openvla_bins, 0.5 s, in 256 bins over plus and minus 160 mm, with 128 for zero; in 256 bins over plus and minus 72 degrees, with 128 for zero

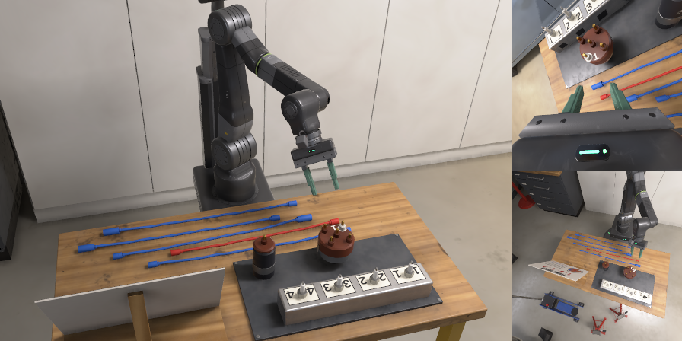R 183 44 1433, 31 94 14, -93 27 26, 50. Base. Camera 1043, 0 -80 -59

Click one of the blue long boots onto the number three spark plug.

138 144 153 167 181 124 107 128 128 128
